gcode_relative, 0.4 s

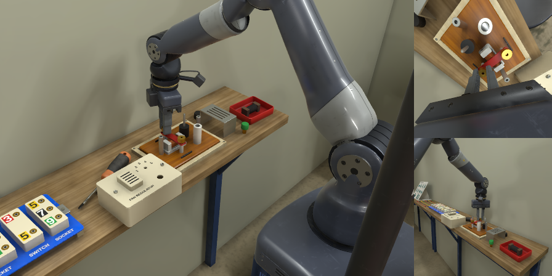R 560 101 67, 1 0 -100, -95 30 -1, 17. Base. Camera -242 671 720, 61 -55 -57, -64 -76 4

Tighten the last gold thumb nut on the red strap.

G91 G1 X-0.1 Y0.5 Z-0.1 A0.2 B0.4 C-50.6 S0.0
